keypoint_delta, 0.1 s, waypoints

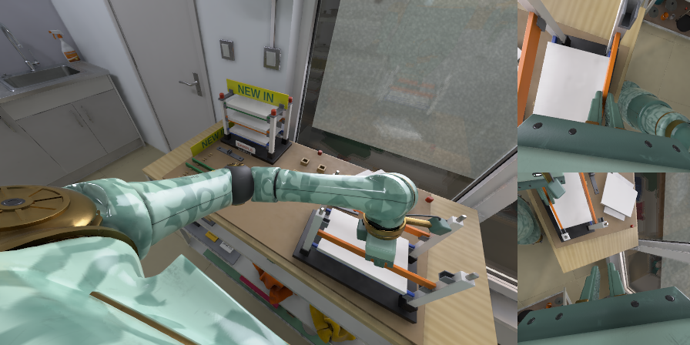R 457 208 105, 24 91 35, 50 -42 76, 16. L 284 460 172, 30 94 -17, -50 0 -87, 7. Base. Head 34 45. Camera 641, 0 71 71, 100 0 0

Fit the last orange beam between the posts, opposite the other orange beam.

R499500500501500500501500500 L500501500504500506497500494 B500500500
